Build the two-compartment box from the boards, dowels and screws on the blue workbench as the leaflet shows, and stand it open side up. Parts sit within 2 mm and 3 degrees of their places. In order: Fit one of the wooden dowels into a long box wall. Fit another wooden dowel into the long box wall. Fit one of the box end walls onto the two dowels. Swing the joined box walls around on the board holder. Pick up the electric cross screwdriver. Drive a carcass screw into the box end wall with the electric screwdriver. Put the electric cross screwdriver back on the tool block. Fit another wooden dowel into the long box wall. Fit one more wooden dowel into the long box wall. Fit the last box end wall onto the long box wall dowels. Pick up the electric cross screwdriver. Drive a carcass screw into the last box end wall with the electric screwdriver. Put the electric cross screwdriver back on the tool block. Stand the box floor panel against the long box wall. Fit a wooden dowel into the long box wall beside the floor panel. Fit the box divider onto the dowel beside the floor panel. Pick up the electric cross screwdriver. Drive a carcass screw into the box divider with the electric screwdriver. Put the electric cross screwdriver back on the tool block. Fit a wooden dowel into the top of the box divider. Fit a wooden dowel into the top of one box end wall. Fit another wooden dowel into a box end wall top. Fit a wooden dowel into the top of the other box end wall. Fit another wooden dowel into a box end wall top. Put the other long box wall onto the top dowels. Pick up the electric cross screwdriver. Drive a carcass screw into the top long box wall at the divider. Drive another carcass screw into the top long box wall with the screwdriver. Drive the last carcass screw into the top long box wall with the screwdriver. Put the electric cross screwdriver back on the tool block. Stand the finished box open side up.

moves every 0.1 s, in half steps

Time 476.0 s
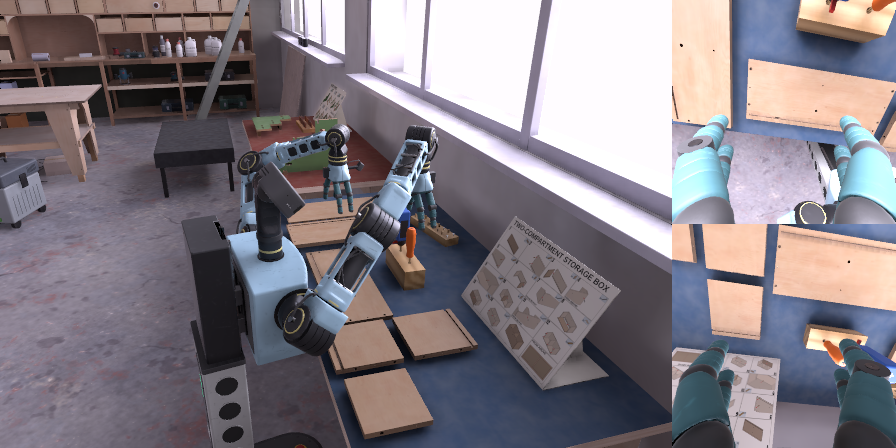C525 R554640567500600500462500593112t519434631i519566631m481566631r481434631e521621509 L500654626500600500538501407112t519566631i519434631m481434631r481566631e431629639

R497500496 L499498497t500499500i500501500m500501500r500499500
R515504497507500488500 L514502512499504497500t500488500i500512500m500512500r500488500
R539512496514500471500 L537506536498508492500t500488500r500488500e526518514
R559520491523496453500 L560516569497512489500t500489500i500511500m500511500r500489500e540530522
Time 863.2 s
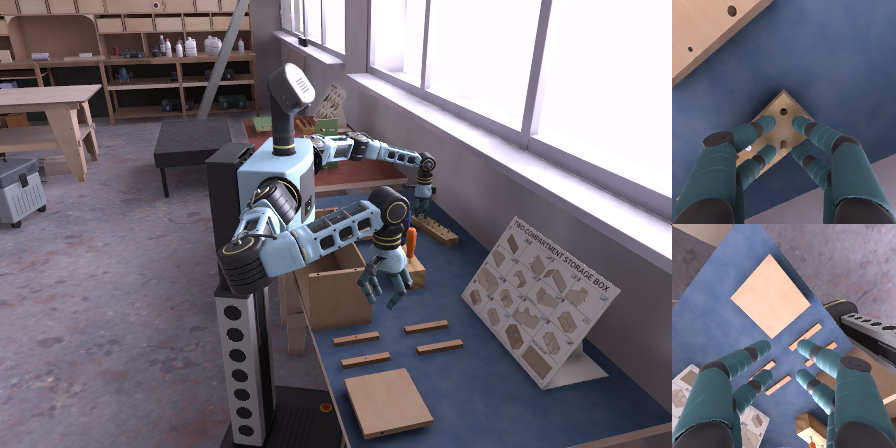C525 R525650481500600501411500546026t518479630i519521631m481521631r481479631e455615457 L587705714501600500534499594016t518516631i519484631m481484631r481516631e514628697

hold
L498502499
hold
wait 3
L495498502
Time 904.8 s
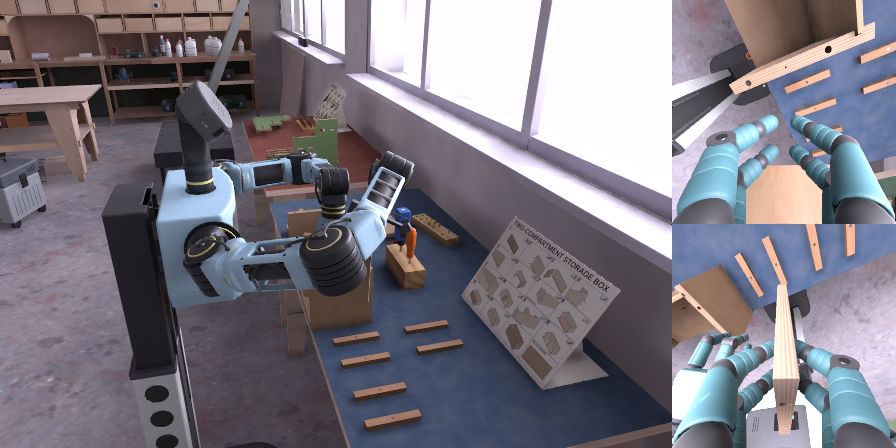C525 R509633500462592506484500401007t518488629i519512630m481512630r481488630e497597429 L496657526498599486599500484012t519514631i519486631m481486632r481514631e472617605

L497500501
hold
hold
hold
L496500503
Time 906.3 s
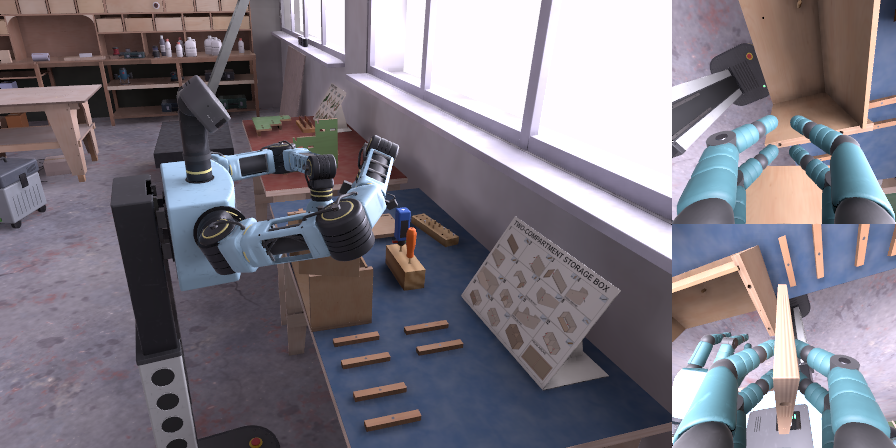C525 R503633536462592500499500400007t519489629i519512630m481512630r481488630e502596463 L487657560500599486600500499012t519514631i519486631m481486632r481514631e451618634

B497562562
R496498491500500500500 B497559559
B497553553
B498545545
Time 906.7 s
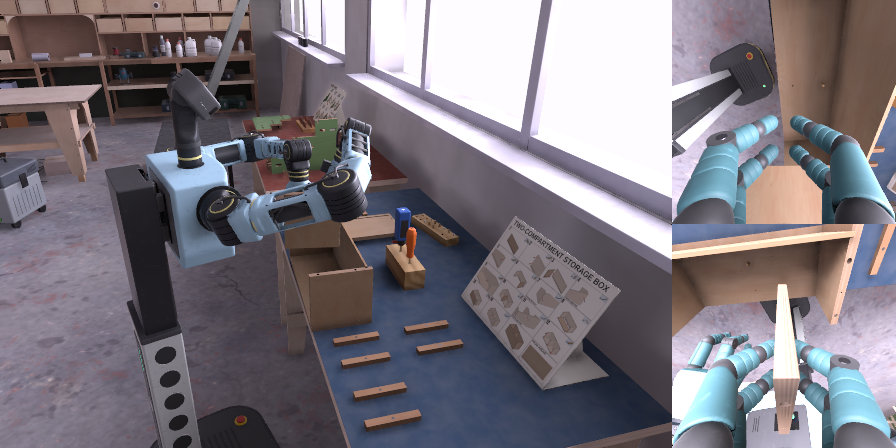C525 R489633574462592494516500401007t519489629i519512630m481512630r481488630e501596502 L469657596502599486599500515012t519514631i519486631m481486632r481514631e423618662

B499533533
B500520520
hold
hold
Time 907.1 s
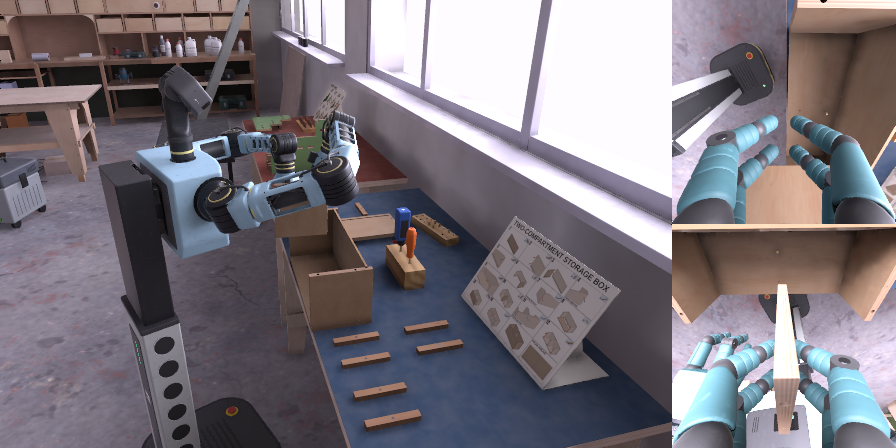C525 R482633590463593491522499403007t519489629i519512630m481511630r481488630e499597518 L460657610504599486598500522012t519514631i519486631m481486632r481514631e410618672

R505498491
hold
hold
Rt499538471i500451438m500451438
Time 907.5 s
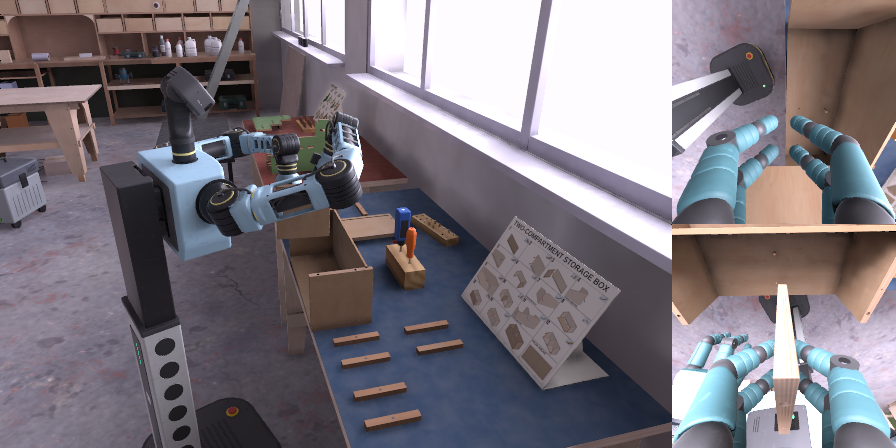C525 R483633588463592491522500402007t519489629i519512630m481512630r481488630e499596518 L462657608503599487598500522012t519514631i519486631m481486632r481514631e410618672

hold
hold
hold
hold
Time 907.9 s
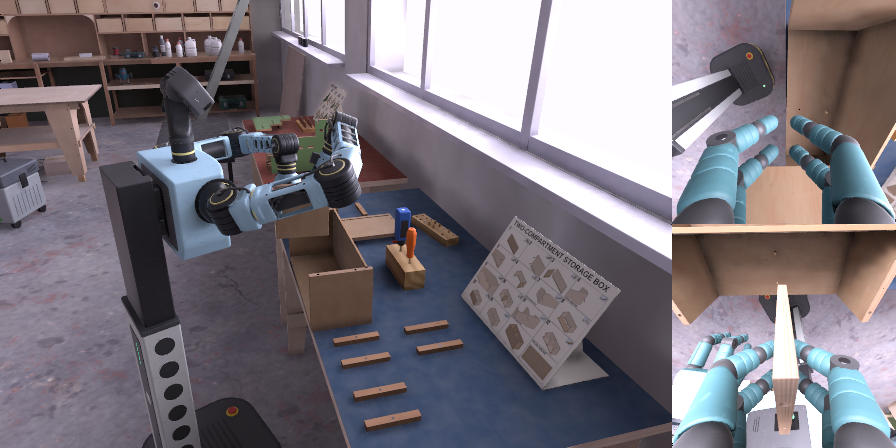C525 R483633588463592491522500402007t518488629i519512630m481512630r481488630e499596518 L462657608503599487598500522012t519514631i519486631m481486632r481514631e410618672

hold
hold
R502524505 L511506513
R510552510 L527514522
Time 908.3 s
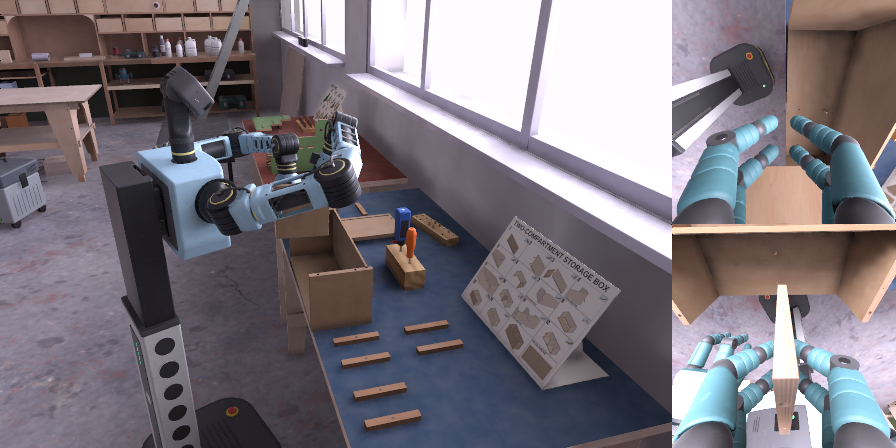C525 R483633588463592491522500402007t518488629i519512630m481512630r481488630e499597518 L462657608503599486598500522012t519514631i519486631m481486632r481514631e410618672

R521588516 L540522531
R527610522 L544522533
R528620524 L537518529
R526620523 L525514521
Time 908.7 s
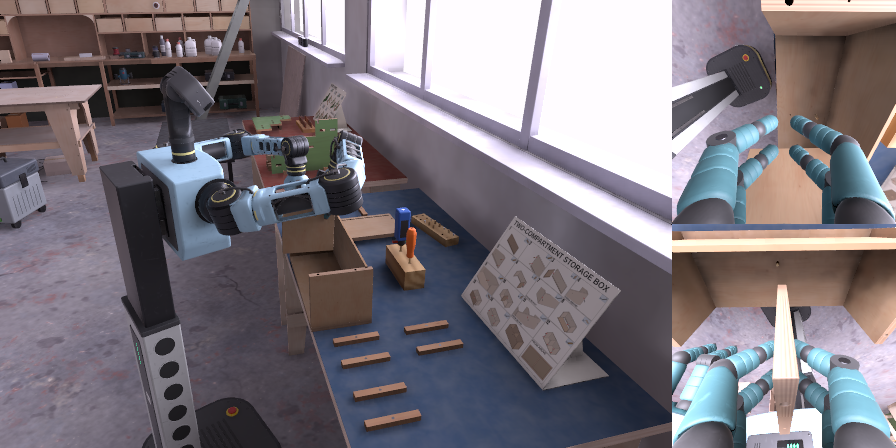C525 R487647591462592491522500403007t518488629i519512630m481512630r481488630e501603521 L468660613503599486598500522012t519514631i519486631m481486632r481514631e411619672

R523608520501500498500e506534522 L514508512
R519592515e505530521
R514570512 L499500502
R510550510
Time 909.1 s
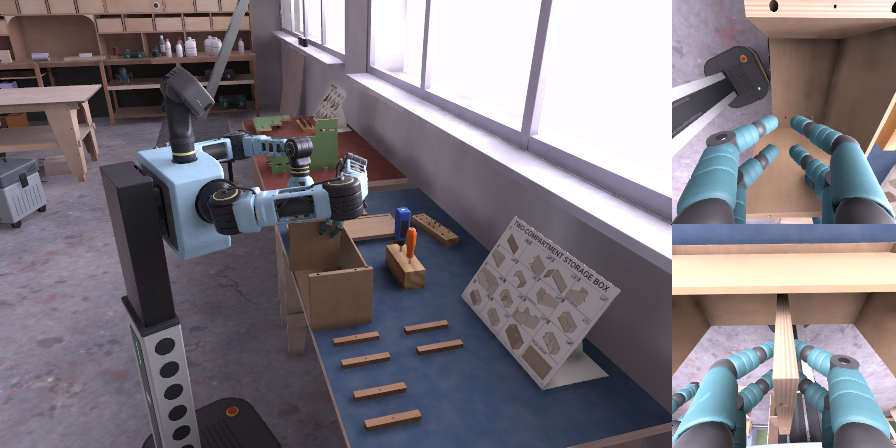C525 R491666595463592491522499403007t518488629i519512630m481512630r481488630e502609524 L471662615503599486598500522012t519514631i519486631m481486632r481514631e411620671

R505528507
hold
hold
R498498499
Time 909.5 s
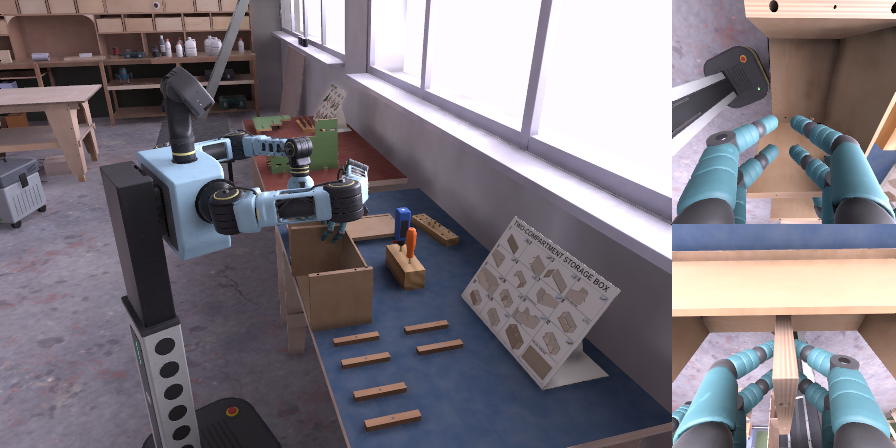C525 R492670596463593491522500403007t518488629i519512630m481512630r481488630e502610525 L471662615503599486598500522012t519514631i519486631m481486632r481514631e411620672

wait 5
L498498499
hold
hold
hold
R504504502501500498500 L496516500500498500500
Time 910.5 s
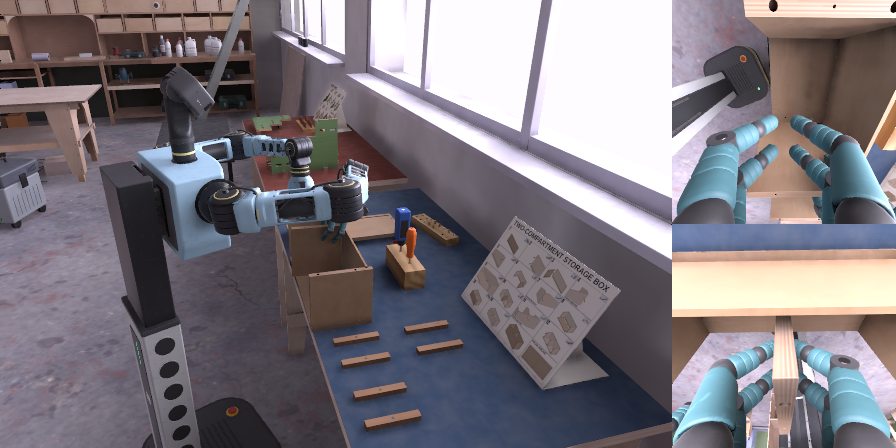C525 R492670595463593491522500403007t518488629i519512630m481512630r481488630e502610525 L471662615503599486598500522012t519514631i519486631m481486632r481514631e411620671

R511510504500498496500 L496530500
R518514505 L497530501
R518514505498498495500
R511510504
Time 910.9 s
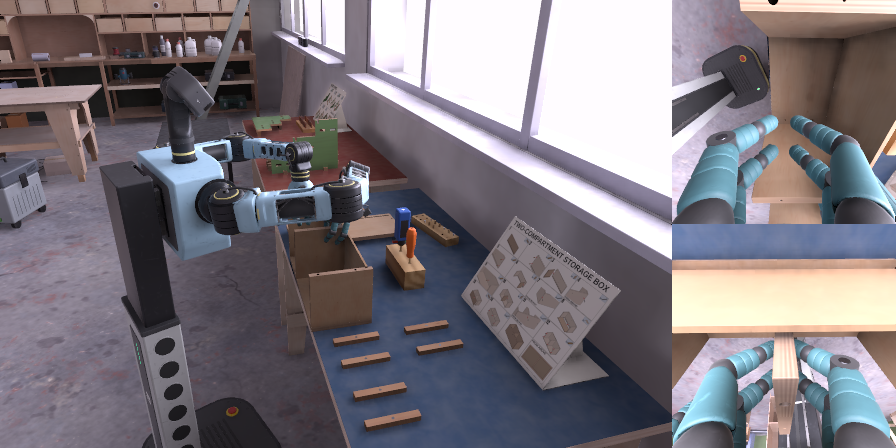C525 R495673596465593491523499403007t518488629i519512630m481512630r481488630e502611526 L471666615503599486597500523012t519514631i519486631m481486632r481514631e411621672

hold
Rt501538472m500451437r500549445
hold
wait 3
R500502500
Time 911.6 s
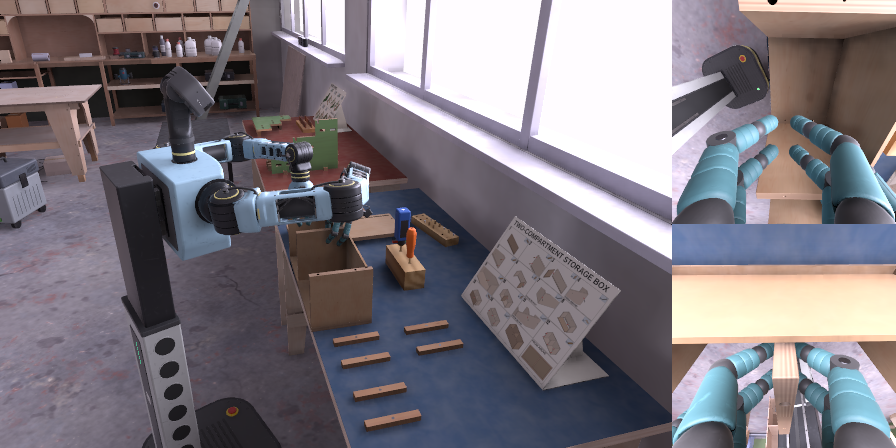C525 R496674597467594491523499403007t519488629i519512630m481511630r481488630e502611527 L471666615503599486597500523012t519514631i519486631m481486632r481514631e411621672

R500508500
R500512500
R500512500
R500512500
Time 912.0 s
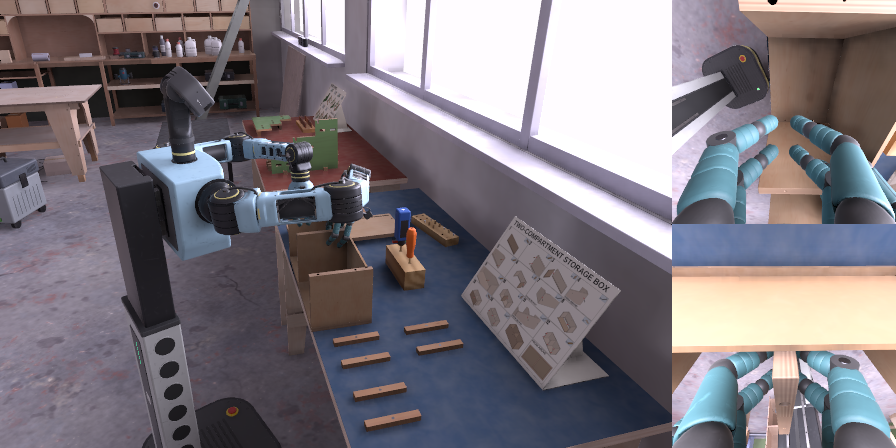C525 R496676597466594491523499403007t519488629i519512630m481511630r481488630e502612527 L471666615503599486597500523012t519514631i519486631m481486632r481514631e411621672

R498510499
R498512499
R498512499
R498512499 L497500501
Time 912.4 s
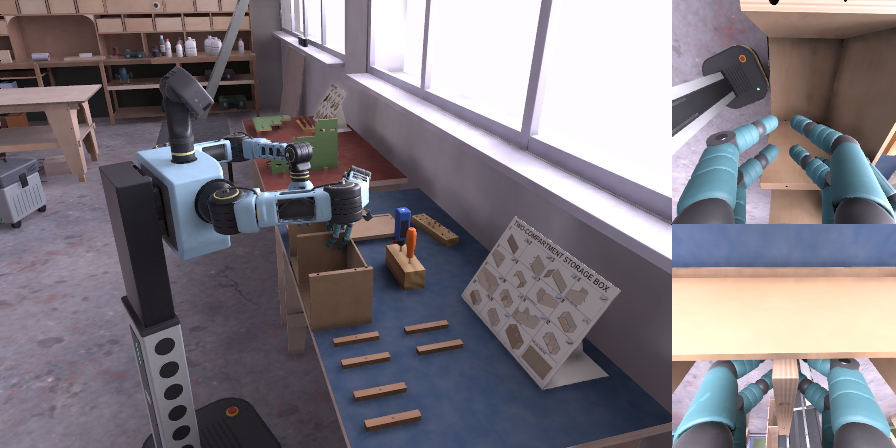C525 R497677597467594491523499403007t519488629i519512630m481511630r481488630e502613527 L471666615503599487597500523012t519514631i519486631m481486632r481514631e411621672

hold
hold
hold
R496512498
R496518498
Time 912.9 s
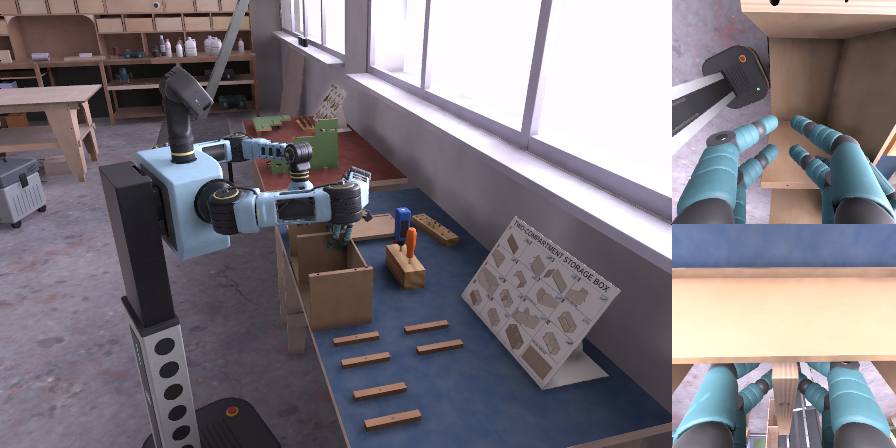C525 R497677597467594491523499403007t519488629i519512630m481511630r481488630e502613527 L471666615503599486597500523012t519514631i519486631m481486632r481514631e411622672

R495522497
R495524497
R495526497
R495528497t500539467i500450441m500450441r500549443
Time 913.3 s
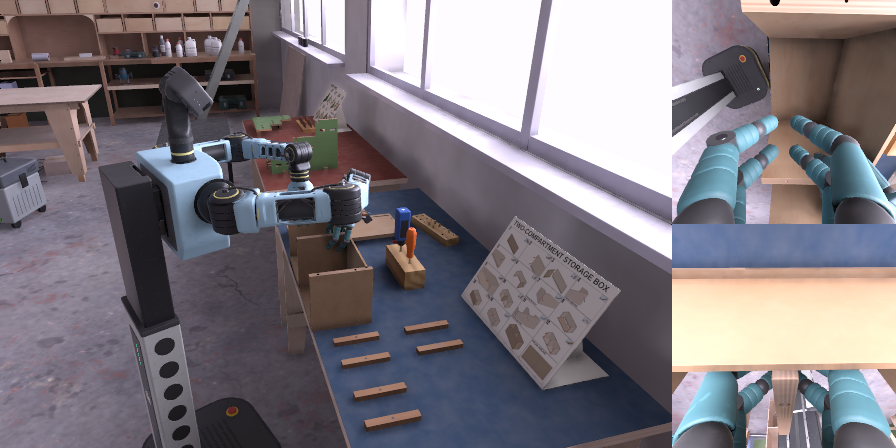C525 R496679597467594491523499403007t519488629i519512630m481511630r481488630e502614527 L471666615503599487597500523012t519514631i519486631m481486632r481514631e411622672

R492532498
R492532498
R493530496
hold
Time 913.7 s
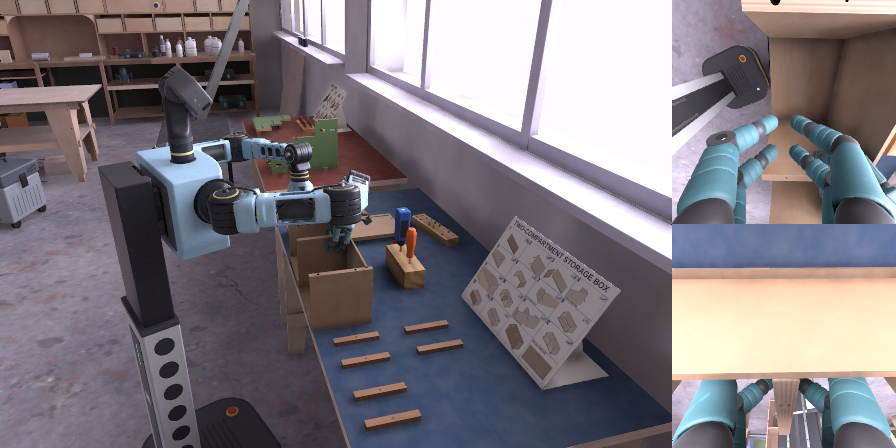C525 R496680597467594491523499403007t519489628i519512630m481512630r481489630e502614528 L471666615503599487597500523012t519514631i519486631m481486632r481514631e411622672

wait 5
R493528496
R493530496
R495534497
R495534497
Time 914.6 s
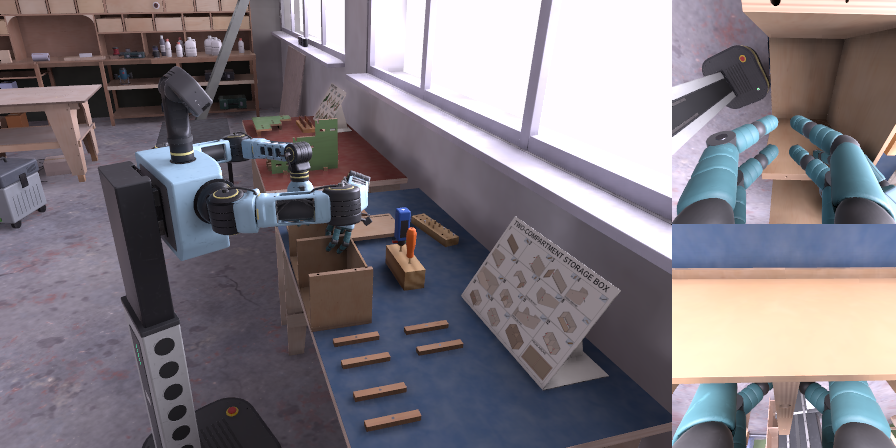C525 R496681597467594491523499403007t519489628i519512630m481512630r481489629e502615528 L471666615503599487597500523012t519514631i519486631m481486632r481514631e411622672

hold
hold
Rt500538469m500450441r500548444
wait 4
R495522497
R496514498
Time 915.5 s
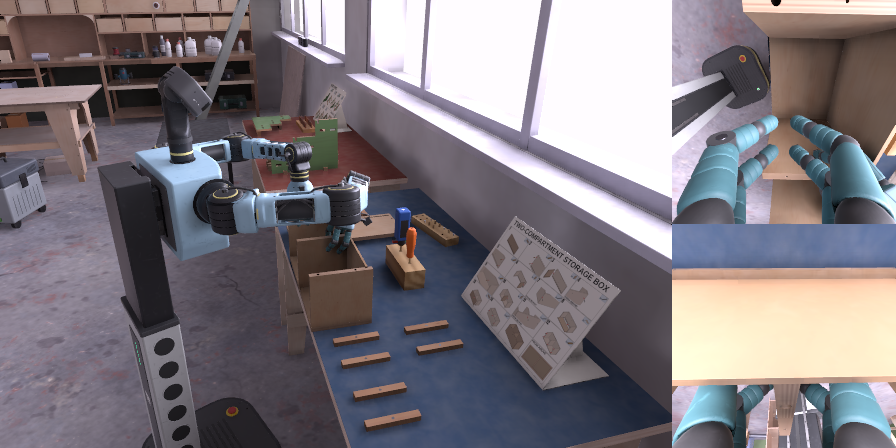C525 R496681597467594491523499403007t519489628i519512630m481512630r481489629e502615528 L471666615503599487597500523012t519514631i519486631m481486632r481514631e411622672

R496508498
R498502499
R496500498
hold
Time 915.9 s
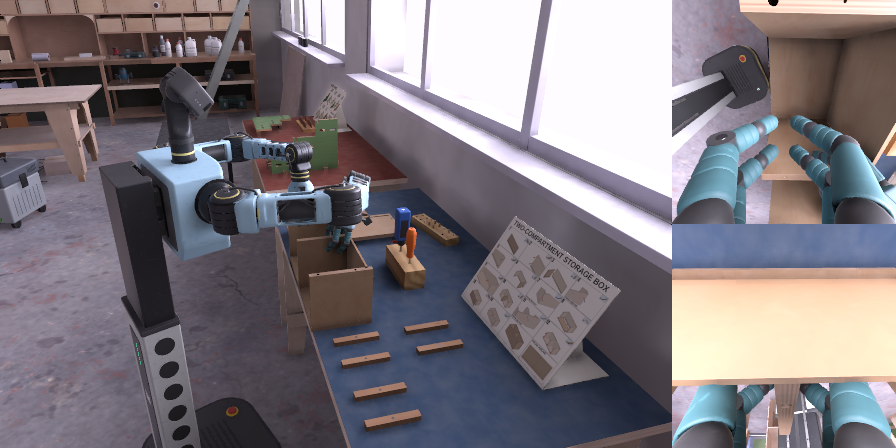C525 R496681597466594490523498403007t519489628i519512630m481512630r481489629e502615528 L471666615503599486597500523012t519514631i519486631m481486632r481514631e411622672

hold
R484500496
R472500494
R459500491
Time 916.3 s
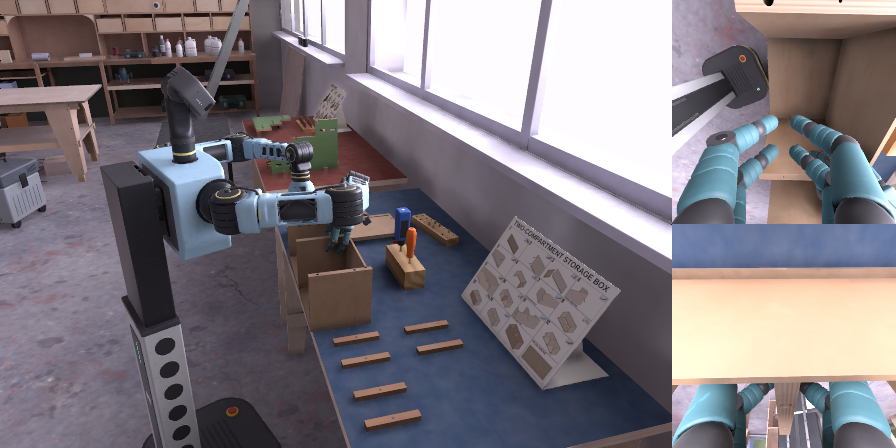C525 R495681596467594490523498403007t519489628i519512630m481512630r481489629e502614527 L472666615503599486597500523012t519514631i519486631m481486632r481514631e411621672

R451500489500498500500
R447500489
R445502488
R447502489502498501500e500498496
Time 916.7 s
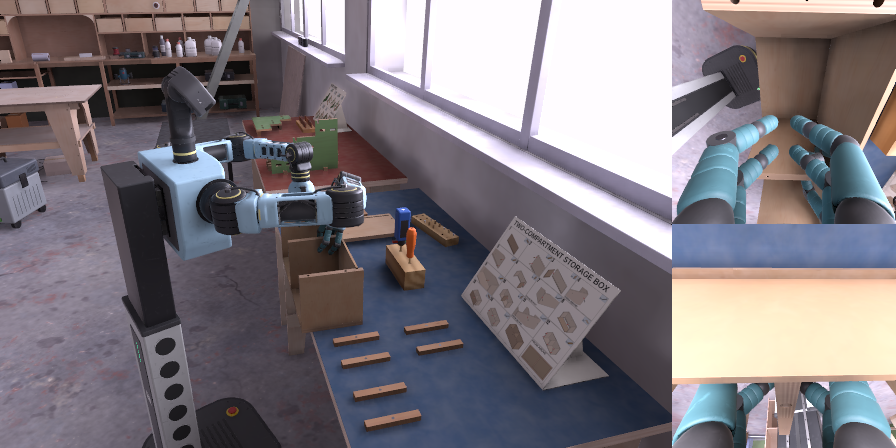C525 R489681595467594490524498403007t519489628i519513630m481512630r481489629e503614525 L471666615503599487597500523012t519514631i519486631m481486632r481514631e411621672

R451502489e500498496
R459502491e500498500
R467502493500498500500
hold
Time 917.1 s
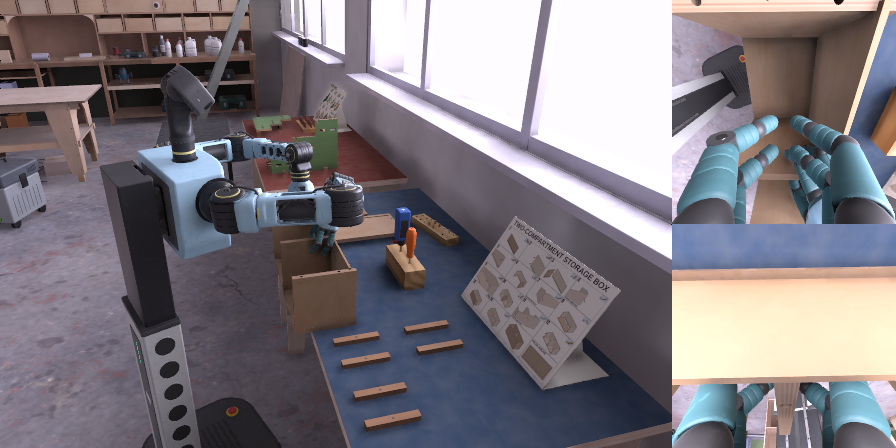C525 R484681594467594490524499403007t519489628i519512630m481512630r481489629e502613524 L471666615503599487597500523012t519514631i519486631m481486632r481514631e411621672

hold
hold
hold
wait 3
R495500497t500522488i500465477m500465477r500533478 L482488524501510494500
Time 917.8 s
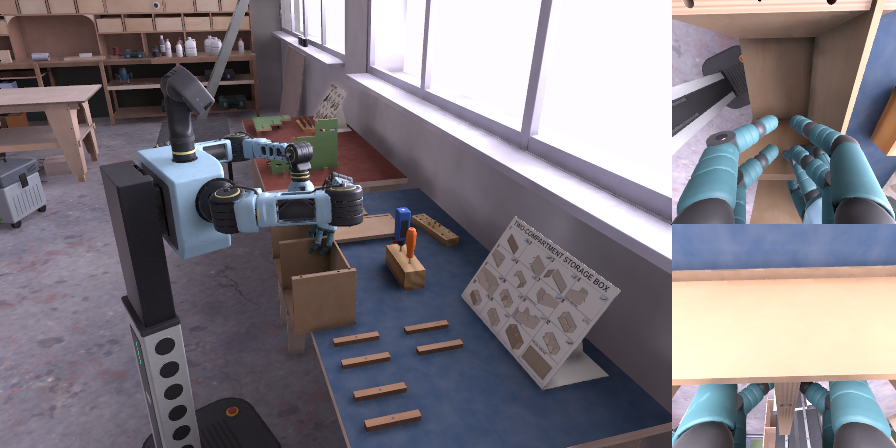C525 R483681594467594490525498403007t519489628i519512630m481512630r481489629e502613524 L471666615503599486597500523012t519514631i519486631m481486632r481514631e411621672

R496500498t500499500i500499500m500499500r500499500 L462476552504520489500
Rt500498500i500502500m500502500r500498500 L436462584504522489500
R496494500t500497500i500504500m500504500r500497500 L416454600
R496464500t500491501i500511500m500511500r500491500 L400454607503502499500
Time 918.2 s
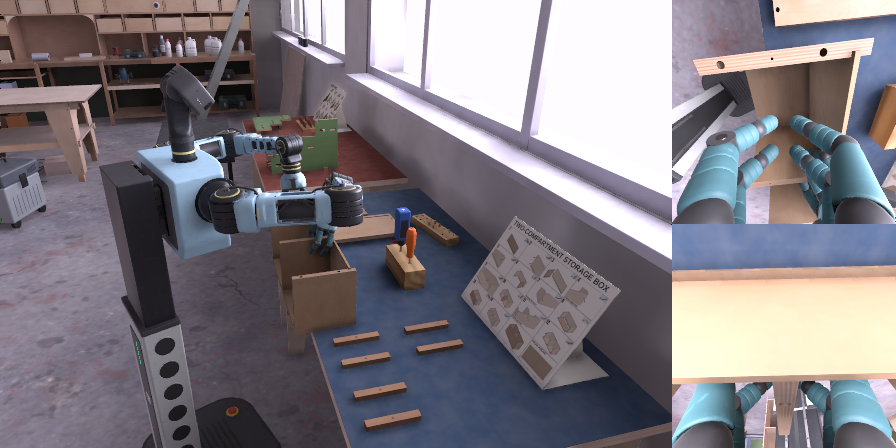C525 R483681594467594490525499403013t519486629i519515631m481514631r481485630e502613524 L465662624507599487599494514012t519514631i519486631m481486632r481514631e400620680

R496428498t500496501i500504500m500505500r500497500 L390456606504488505500
R499402493501498494500t500485501i500514500m500514500r500486501 L381464601505476512500
R507392488501498485500t500484501i500515500m500515500r500484501 L373470595505466516500
R521390482504502468500r500485501 L368478588503458520500
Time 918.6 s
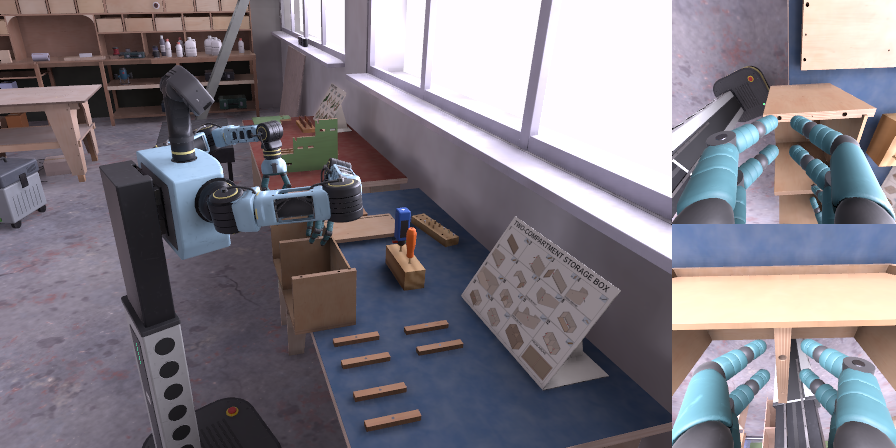C525 R483670593469595491525499403035t519474630i519525631m481525631r481476631e502608522 L448655642507599490598496520012t519514631i519486631m481486632r481514631e378617688

R535392482506510455500m500508500e485434474 L365486581502452522500
R536392497507526463500 L364496574497444523500
R531398515503542481500i500502500 L369502570491440520500
R521420532496554503500 L390506581489438512500
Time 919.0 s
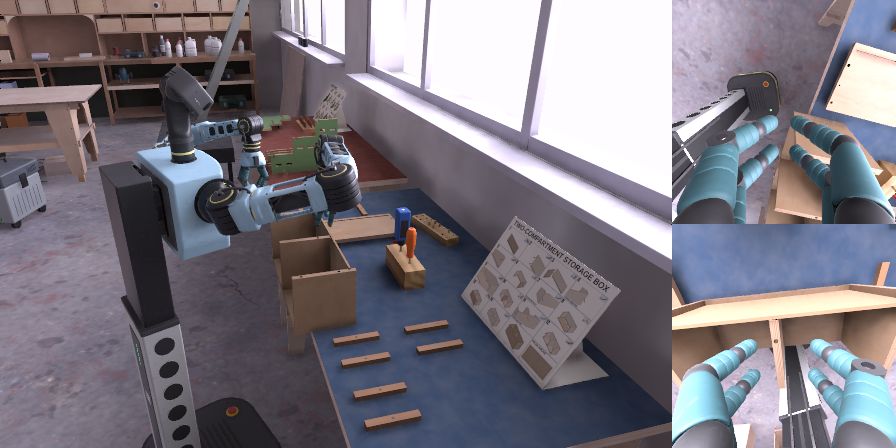C525 R489650592488599496514498401054t519465631i519535631m481536631r481465631e500599518 L424653656499599489586507550012t519514631i519486631m481486632r481514631e355617688

R519448540487562516500 L412504598491442504500
R531480547484566516500 L429498618501448498500
R555502550484568509500 L437490628513458498500
R589514553490564493500 L439484620521466500500
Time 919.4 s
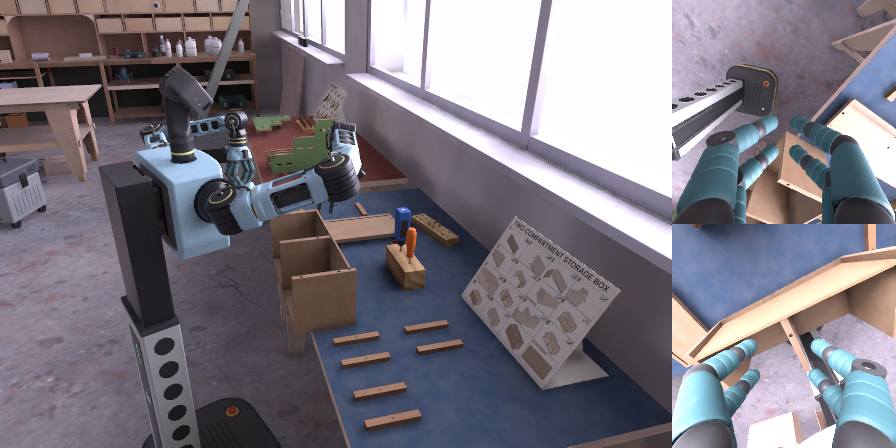C525 R492644599480598495483491402055t519465631i519536631m481536631r481465631e499596526 L412654672502599486569509571012t519514631i519486631m481486632r481514631e335616682

R617518552496558477500 L443482601521474503500
R625518546501546469500e491494550 L453484574518480505500
R620514536505534466500 L462486552515486506500
R596510525507524470500 L477490531
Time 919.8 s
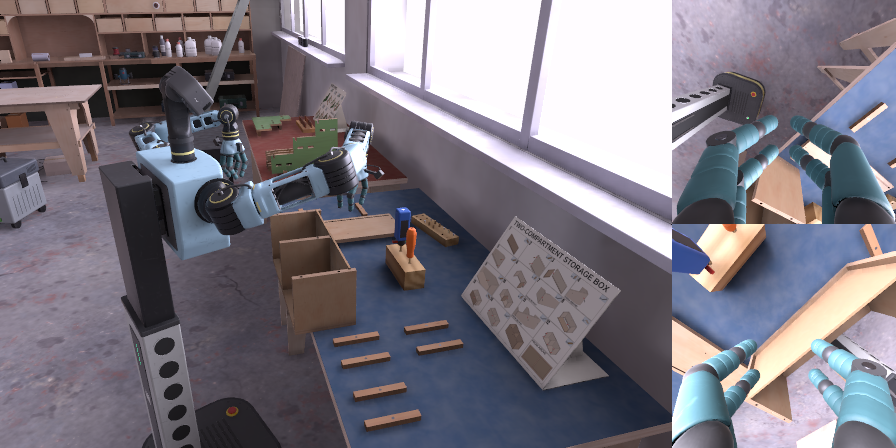C525 R513647608490599497450492414055t519465631i519536631m481536631r481464631e498596536 L403651689502600497557501582012t519514631i519486631m481486632r481514631e328615678

R571508516506516476500
R545506506
R522504501503504490500
hold
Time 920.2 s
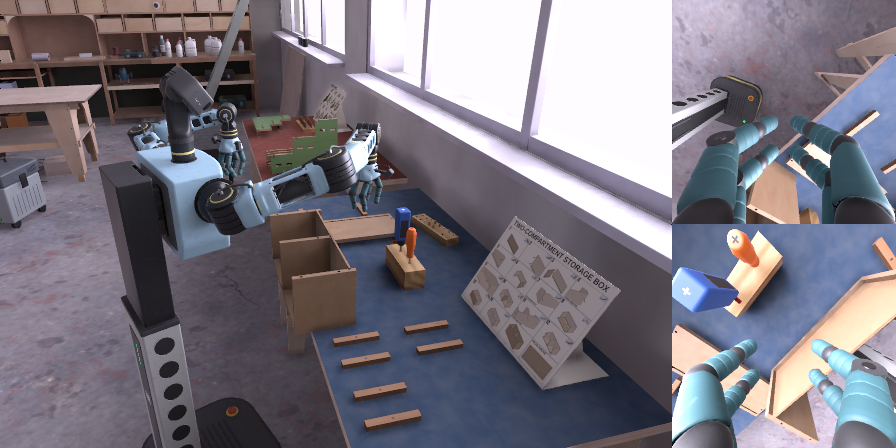C525 R522648611499600500444499417055t519465631i519536631m481536631r481464631e498596538 L401650691501600499556500583012t519514631i519486631m481486632r481514631e328615678

hold
R499498497
hold
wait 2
R501500494 L503500495
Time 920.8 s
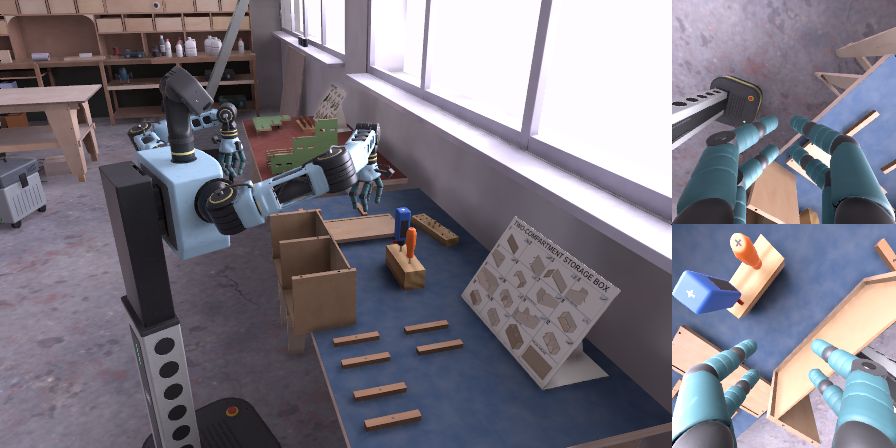C525 R523648611501600500444501417055t519465631i519536631m481536631r481464631e498596538 L401651691501600499556500583012t519514631i519486631m481486632r481514631e328615678

hold
hold
hold
hold
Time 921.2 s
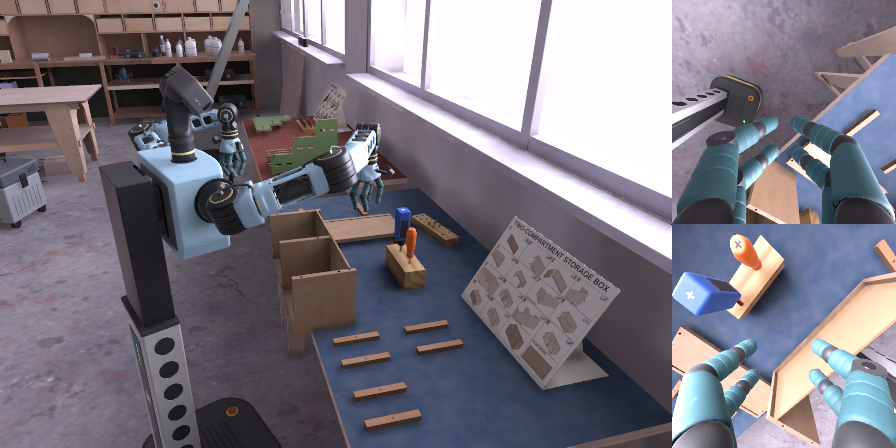C525 R523648610501600500444501417055t519465631i519536631m481536631r481464631e498596537 L402651691500600499556500583012t519514631i519486631m481486632r481514631e328615678

B501500500
B507498500
L499498497 B518496500
B530493501
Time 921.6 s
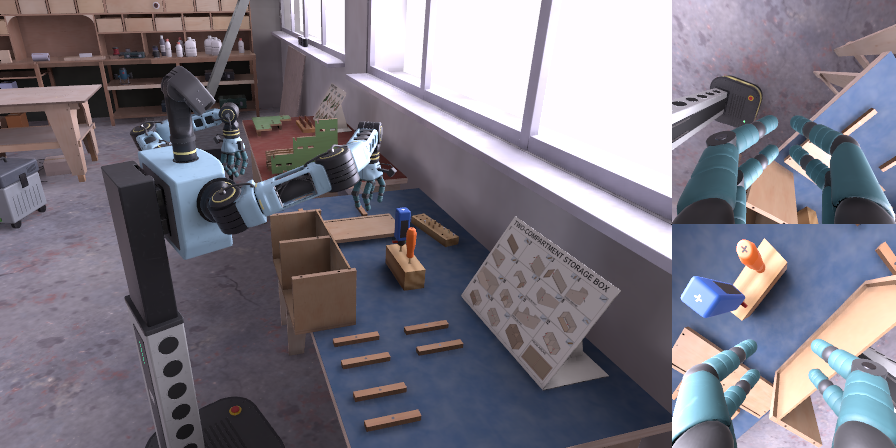C525 R526647612501600501444501417055t519465631i519536631m481536631r481464631e501596539 L405650692501600500556500583012t519514631i519486631m481486632r481514631e331615680

B540491501
B546489501
B547489501
B544490501
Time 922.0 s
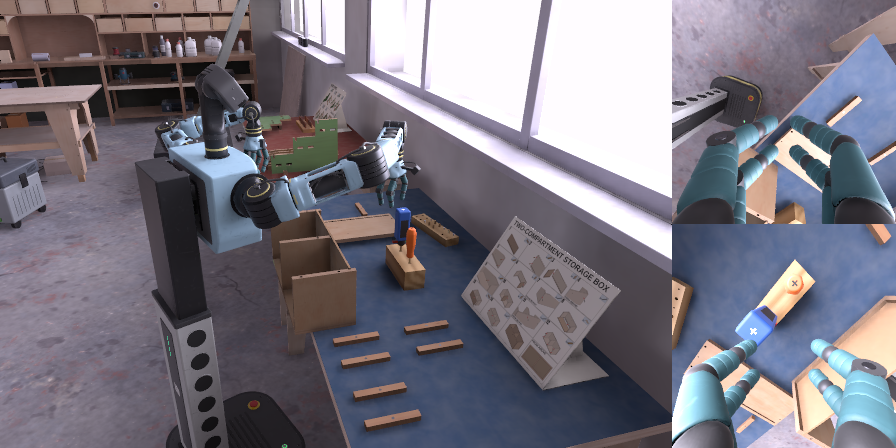C525 R546649620500600500444500417055t519465631i519536631m481536631r481464631e518596546 L425651701500600499556501583012t519514631i519486631m481486632r481514631e348615687

B538492501
B528494501
B515496500
hold
